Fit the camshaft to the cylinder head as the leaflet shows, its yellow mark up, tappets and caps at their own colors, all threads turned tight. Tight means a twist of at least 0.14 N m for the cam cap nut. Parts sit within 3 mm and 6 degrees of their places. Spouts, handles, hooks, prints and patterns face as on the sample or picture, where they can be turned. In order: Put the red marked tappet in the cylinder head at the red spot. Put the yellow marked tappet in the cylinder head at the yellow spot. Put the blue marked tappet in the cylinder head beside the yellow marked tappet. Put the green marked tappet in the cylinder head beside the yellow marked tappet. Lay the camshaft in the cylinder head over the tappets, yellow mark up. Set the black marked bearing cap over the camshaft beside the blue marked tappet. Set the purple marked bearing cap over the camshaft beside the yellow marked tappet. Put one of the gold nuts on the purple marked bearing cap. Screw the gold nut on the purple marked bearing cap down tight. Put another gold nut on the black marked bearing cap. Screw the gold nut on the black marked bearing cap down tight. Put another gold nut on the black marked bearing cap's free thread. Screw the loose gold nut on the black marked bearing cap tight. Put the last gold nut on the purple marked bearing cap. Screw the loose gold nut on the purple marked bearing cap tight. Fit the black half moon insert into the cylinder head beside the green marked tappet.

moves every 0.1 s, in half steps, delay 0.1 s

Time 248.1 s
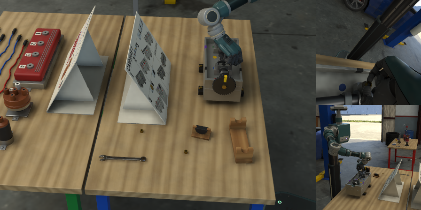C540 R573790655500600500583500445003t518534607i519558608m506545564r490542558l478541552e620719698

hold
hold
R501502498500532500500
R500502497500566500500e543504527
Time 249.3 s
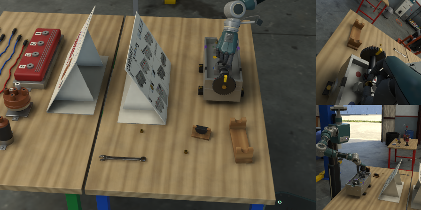C540 R572791656500600500464500407003t517533607i519558608m506545564r490542558l478541552e649718712

R501500496500504500500i500501500
Rt501498501i500502500
Rt501497501i500503500
Rt500494501i499507500m500500502r500499501l500499501
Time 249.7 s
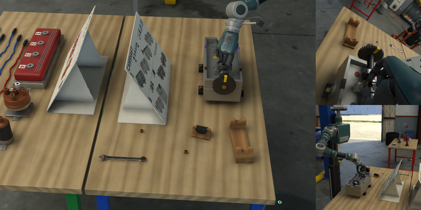C540 R572791656500600500463500407006t518531608i519560608m506545564r490542558l478541552e649718712

Rt500494500m500499505r500500503l501498503
Rt499497499m500499507r500500504l501498503
Rt500501499m500499507r500500504l501499505
Rt500502499m500500505r500500503
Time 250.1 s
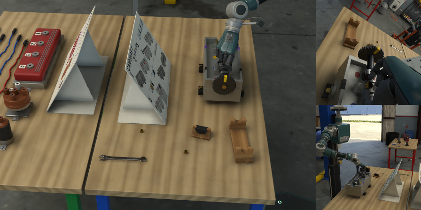C540 R572791656500600500463500407013t517526607i518566608m506543571r490542562l479539556e649718712

Rl500500503
Rr500500502l500500502
Rm500500501
hold
Rr500499501
hold
R503500497r500499501
R515502494e509492505
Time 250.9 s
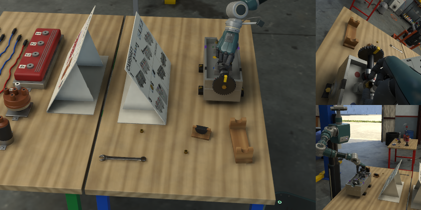C540 R572791656500600500463500407012t518528606i518566608m506543574r490541565l479539559e649718712

R531502494
R534500509
R527500524
R505498519
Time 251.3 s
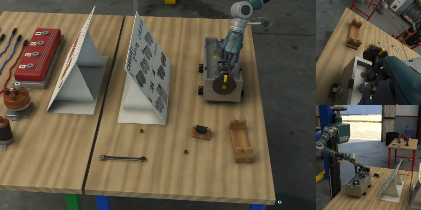C540 R578791658500600500463500407012t518528606i518566608m506543574r490541566l479539559e655716714

R485498506
R475498493
R478500489
R478498495i499500500
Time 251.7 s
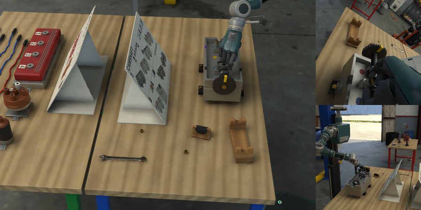C540 R575791658501600500463500407012t518528606i518566608m506543574r490540566l479539559e652717713

R478498505
R483498515
R491500521
R490500518
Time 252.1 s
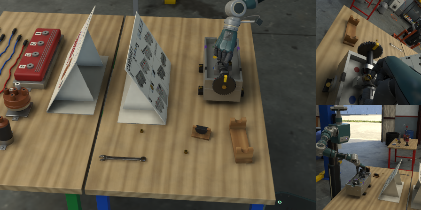C540 R571791661500600500463500407012t518528606i517567608m506543574r490540566l479539559e650718712

R485498509
R476498470
R472500433e456506485
R491500441
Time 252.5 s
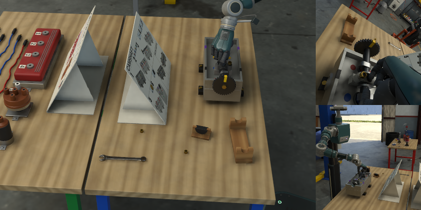C540 R566791656500600500463500407012t518528606i517566608m506543574r490540566l479539559e644719710

R513498475
R527498502
R525500507
R524500499
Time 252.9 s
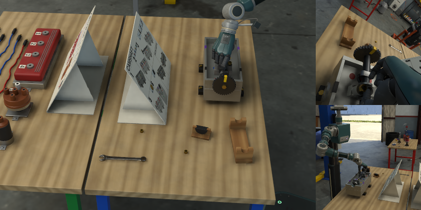C540 R569791655500600500463500407012t516528606i517566608m506543574r490540566l479539559e646718711

R523500488
R519500480
R513498475t503501499
R513498472
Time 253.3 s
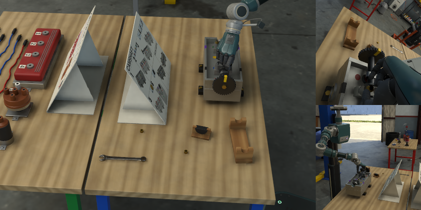C540 R573791653500600500463500407013t518527607i517566608m506543574r490540566l479539559e648718712

R517500483
R525500523t499501499
R529500560t499500500
R514498553
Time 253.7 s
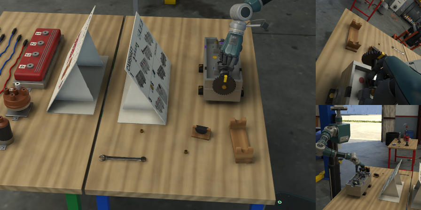C540 R577791656500600500463500407012t518528606i517566608m506543574r490540566l479539559e654717713

R489498520
R477498494
R476500485
R475498495502500501500
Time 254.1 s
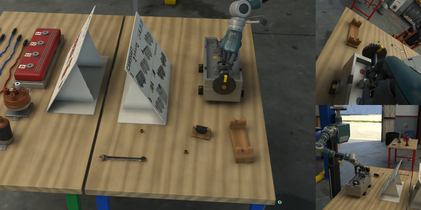C540 R575791658500600500463500407012t518528606i517566607m506543574r490540566l479539559e652718713

R477498507
R486498514e492494501
R492500519i500499500
R490500518
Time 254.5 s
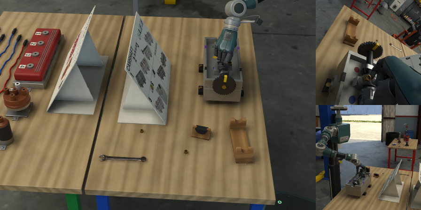C540 R571791661500600500463500407012t518528606i517567608m506543574r490540566l479539559e650717712

R485498509
R476498470i500499500
R472498433
R491500441
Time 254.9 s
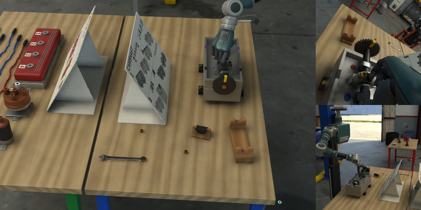C540 R566791656500600500463500407012t518528606i517566608m506543574r490540566l479539559e644719711

R513500475
R526500500
R525498507
R526498500
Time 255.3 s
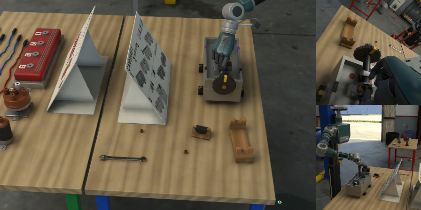C540 R569791655500600500463500407012t516528606i517566608m506543574r490540566l479539559e646718711

R524500489
R519500480
R511498473t502501500
R511498473e497496500
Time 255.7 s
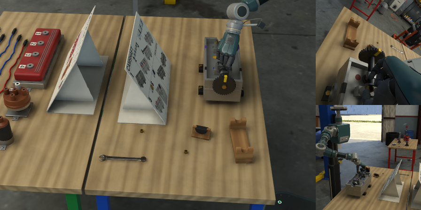C540 R573791652500600500463500407013t518527607i517566608m506543574r490540566l479539559e649718712

R517500483
R525500523
R529500560t499500500
R513498554
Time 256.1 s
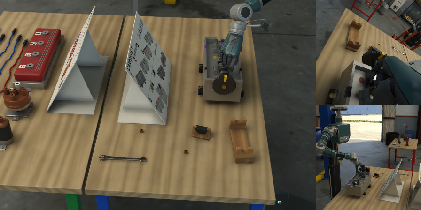C540 R577791656500600500463500407012t518528607i517566608m506543574r490540566l479539559e654716713

R489498520
R478500492
R476500485
R475498495i500501500
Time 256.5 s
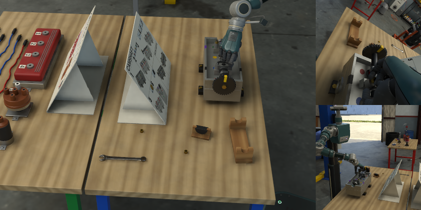C540 R575791658500600500464500407012t518528607i518565608m506543574r490540566l479539559e652717713

R477498507
R486498514
R492498519
R492498516
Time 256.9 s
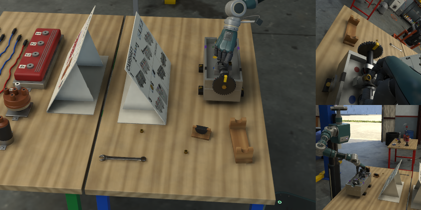C540 R571791661500600500463500407013t518528607i517567608m506543574r490540566l479539559e650718712

R484500507i500498499
R474500469e466502491
R472500436e455504486
R490498443
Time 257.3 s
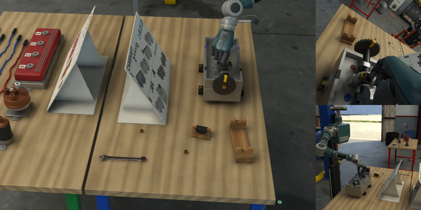C540 R566791656500600500463500407012t517528607i517566607m506543574r490540566l479539559e644718711

R516498474
R526498500
R525500507
R524500499
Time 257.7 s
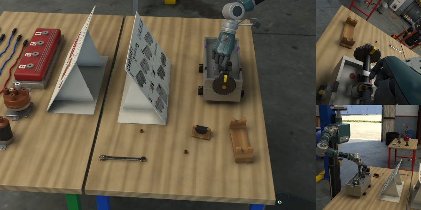C540 R569791655500600500463500407012t516527607i517566607m506543574r490540566l479539559e646718711

R522500489
R518500481t503501499
R513500475t503502499
R514498473
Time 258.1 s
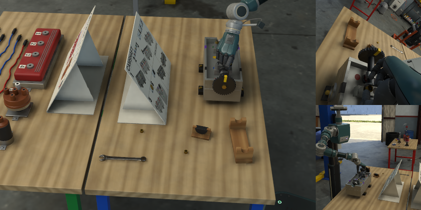C540 R573791653500600500463500407013t518526607i517566607m506543574r490540566l479539559e648718712

R518498481t500503499
R525500523
R529500560t499500500
R511498553
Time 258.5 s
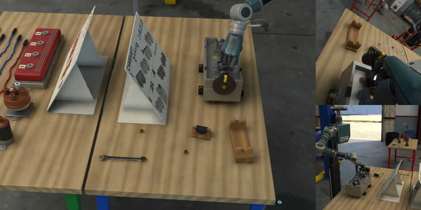C540 R577791656500600500463500407011t518529606i517566607m506543574r490540566l479539559e654716713

R490500518
R478500492
R477498487
Ri500501501
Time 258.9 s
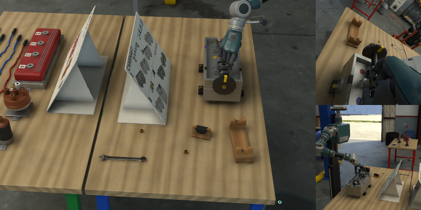C540 R575791658500600500464500407011t518528606i518565607m506543574r490540566l479539559e652717713

R493498499
hold
Ri499500500
Ri499499500
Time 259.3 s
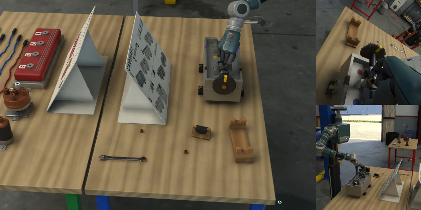C540 R574791658500600500463500407012t518528606i518567608m506543574r490540566l479539559e651717713

R494500501
R486500504i500498500e488496498
R484498510
R488500518
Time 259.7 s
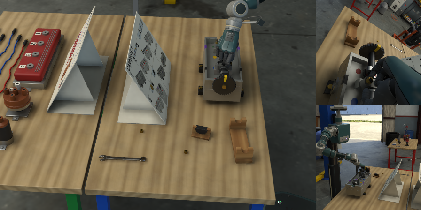C540 R572791659500600500463500407013t518528606i517568609m506543574r490540566l479539559e649717712

R490500518i500497499
R489500514i500498499
R478498482
R470498442i500500499
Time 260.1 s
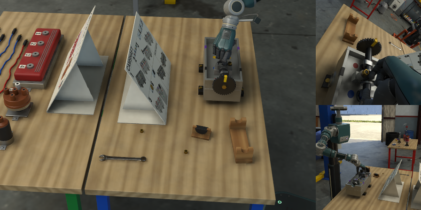C540 R569791661500600500463500407011t518528606i517565608m506543574r490540566l479539559e647717712

R482498436i500501500
R508500465
R525500495
R528500507
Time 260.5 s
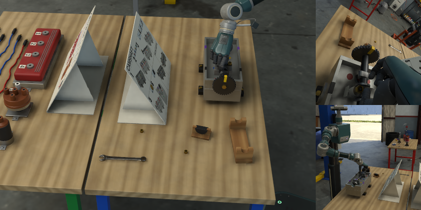C540 R568791653500600500463500407011t516528606i517566608m506543574r490540566l479539559e645718711

R524500502
R522498492
R520498482e507496504
R516500474t503500500e500494503
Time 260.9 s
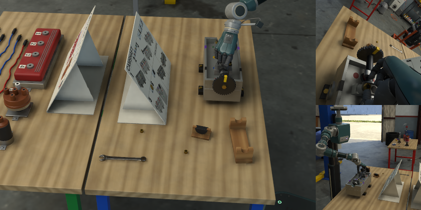C540 R572791654500600500463500407013t516527607i517566608m506543574r490540566l479539559e648718712

R513500472
R513498475t501501499
R522498511
R533500555t499501500
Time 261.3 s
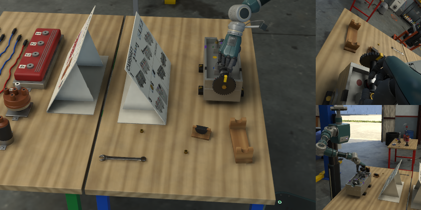C540 R575791651500600500463500407012t519527606i517566608m506543574r490540566l479539559e650717713

R519500559
R494500529
R478498498t499500500
R477498487
